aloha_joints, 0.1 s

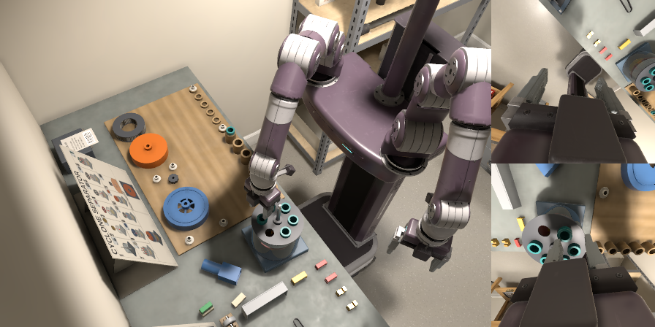R joints -33 43 15 89 0 33 22, 430 52 193, 0 0 -100, 19 -98 0, 44. L joints 52 -1 25 120 0 35 -20, 234 412 320, 0 0 -100, 53 -85 0, 94. Torso joints 851. Base. Camera 806 540 1313, -31 -47 -82, -85 53 1
[0.908, -0.020, 0.437, 2.103, -0.001, 0.615, -0.349, 1.00, -0.575, 0.751, 0.267, 1.545, 0.001, 0.574, 0.384, 0.47, 0.851, 0.000, 0.000, 0.000]

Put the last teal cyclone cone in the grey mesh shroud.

[0.906, -0.021, 0.437, 2.103, -0.002, 0.615, -0.347, 1.00, -0.500, 0.651, 0.327, 1.681, 0.002, 0.479, 0.282, 0.48, 0.851, 0.000, 0.000, 0.000]
